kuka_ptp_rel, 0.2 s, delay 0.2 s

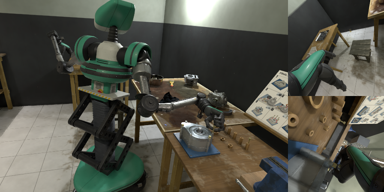R joints -35 26 55 109 -28 -102 7, -19 -696 107, -96 -10 -26, 11 -99 -2, 0, tips 18 37 106, 19 52 108, 7 43 68, -10 41 61, -21 40 55. L joints 5 50 79 90 59 -115 -44, 241 677 226, 0 0 -100, -100 0 0, 96, tips 15 12 123, 21 -106 124, 4 -106 125, -13 -107 122, -28 -104 102. Torso joints 200. Base. Camera -838 -746 581, 81 44 -39, 50 -86 6

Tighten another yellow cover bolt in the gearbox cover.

R: GRIP(4.4)
R: SET_thumb({thumb_x 0.1, thumb_y -5.2, thumb_z 1.0})
R: SET_index({index_x -0.6, index_y 6.3, index_z -0.1})
R: SET_middle({middle_x 0.0, middle_y -0.1, middle_z 1.7})
R: SET_ring({ring_x 0.0, ring_y 0.0, ring_z 1.0})
R: SET_little({little_x -0.2, little_y 0.0, little_z 0.9})
